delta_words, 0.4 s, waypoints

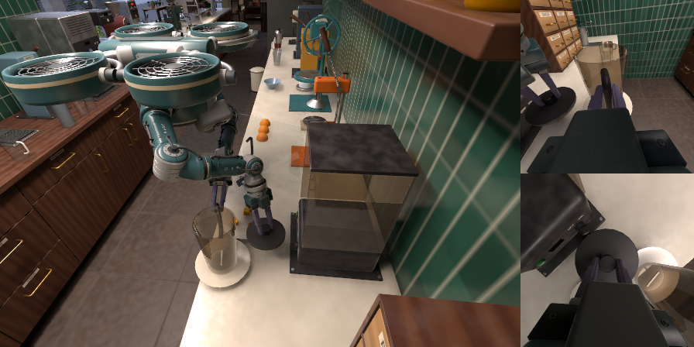R -1 666 539, 17 96 -24, -81 0 -59, 31. L -161 617 588, -2 27 -96, -100 0 2, 17. Camera 798, -2 63 78, 100 3 0

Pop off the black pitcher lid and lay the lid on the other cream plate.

R right 1 down 53 near 1 tipaway 0 close 30 L left 1 tipaway 0 close 17
